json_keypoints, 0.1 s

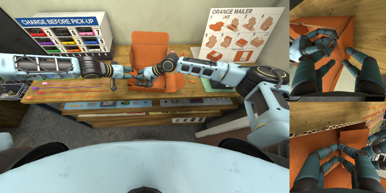R 485 23 879, 13 66 -74, 15 72 67, 0, tips 18 -7 129, 19 7 130, -19 7 131, -19 -6 130. L 490 73 932, 45 -58 -68, 33 81 -48, 37, tips 19 28 131, 19 -25 131, -19 -13 131, -19 21 131. Base. Camera 116 -2 1353, 48 -1 -88, -2 -100 0
{"right": {"points": [469.2, -56.5, 968.1, 483.7, 15.5, 872.7, 486.7, 30.0, 886.2], "thumb": [18.4, -7.1, 129.1], "index": [18.6, 7.1, 129.7], "middle": [-18.6, 6.8, 131.1], "ring": [-18.6, -5.8, 129.9]}, "left": {"points": [436.4, 142.5, 1013.1, 499.7, 95.7, 918.3, 480.7, 49.4, 945.4], "thumb": [18.6, 28.0, 130.8], "index": [18.6, -25.1, 130.6], "middle": [-18.6, -13.5, 131.4], "ring": [-18.6, 20.8, 131.0]}, "base": [0.0, 0.0, 0.000]}

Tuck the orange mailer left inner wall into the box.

{"right": {"points": [470.1, -55.8, 961.4, 485.1, 15.3, 865.4, 488.1, 29.9, 878.7], "thumb": [18.4, 8.8, 119.4], "index": [18.6, -19.4, 113.2], "middle": [-18.6, -20.4, 112.0], "ring": [-18.6, 19.3, 111.8]}, "left": {"points": [457.2, 151.7, 1023.3, 496.6, 97.8, 919.8, 482.3, 54.7, 951.7], "thumb": [18.6, 29.2, 130.7], "index": [18.6, -21.7, 130.8], "middle": [-18.6, -8.1, 131.2], "ring": [-18.6, 16.5, 130.9]}, "base": [0.0, -0.2, 0.000]}
